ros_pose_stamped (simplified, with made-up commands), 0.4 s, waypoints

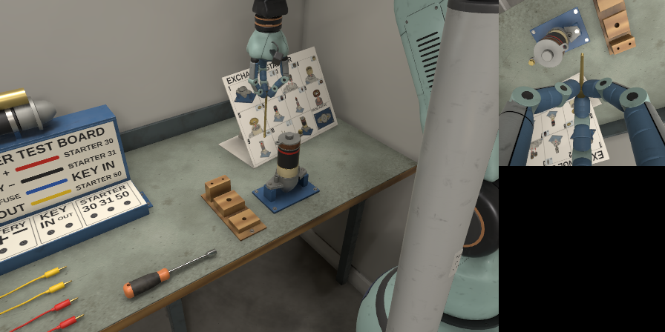R 520 -17 337, 1 1 -100, 80 60 1, 5, tips 0 -11 146, 8 4 145, -9 6 146. Base. Camera -173 501 744, 67 -45 -59, -56 -83 -1
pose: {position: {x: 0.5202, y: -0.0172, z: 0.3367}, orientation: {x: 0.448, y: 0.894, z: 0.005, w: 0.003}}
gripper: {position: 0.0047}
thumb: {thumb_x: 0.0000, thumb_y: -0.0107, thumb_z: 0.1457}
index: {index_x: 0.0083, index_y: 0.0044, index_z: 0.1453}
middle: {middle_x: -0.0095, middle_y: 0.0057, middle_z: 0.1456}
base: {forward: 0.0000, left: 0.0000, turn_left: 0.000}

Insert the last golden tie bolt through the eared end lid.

pose: {position: {x: 0.4989, y: -0.0438, z: 0.3394}, orientation: {x: 0.490, y: 0.872, z: 0.002, w: 0.001}}
gripper: {position: 0.0000}
thumb: {thumb_x: 0.0000, thumb_y: 0.0003, thumb_z: 0.1402}
index: {index_x: -0.0060, index_y: -0.0036, index_z: 0.1364}
middle: {middle_x: 0.0052, middle_y: -0.0028, middle_z: 0.1365}
base: {forward: 0.0001, left: 0.0002, turn_left: 0.000}
